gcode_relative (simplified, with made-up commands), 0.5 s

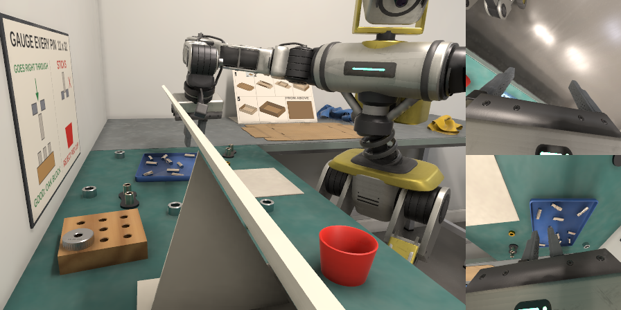R 375 -304 899, -14 -33 -93, 92 -38 -1, 18. L 303 463 960, 0 0 -100, 0 100 0, 110. Base. Camera 882 324 1096, -69 -67 -28, -70 71 3

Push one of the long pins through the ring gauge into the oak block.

T1 G91 G1 X-14.5 Y-67.7 Z-40.2 A-7.3 B2.9 C4.3 S18.4
